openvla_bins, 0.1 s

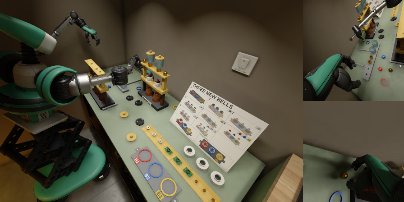R -38 -174 1206, -3 88 47, 99 -4 12, 43, tips 15 18 125, 24 76 125, 6 76 125, -10 40 66, -21 39 60. L -490 -481 1145, -4 78 63, -100 -6 1, 43, tips 15 -18 125, 24 -76 125, 7 -76 126, -10 -40 66, -22 -39 59. Base. Camera 1443, 4 -78 -62

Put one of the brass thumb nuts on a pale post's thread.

128 131 130 128 128 128 114 128 128 128 128 128 128 128 128 128 128 128 128 128 128 128 128 128 128 128 128 128 115 128 128 128 128 128 128 128 128 128 128 128 128 128 128 128 128 128 128
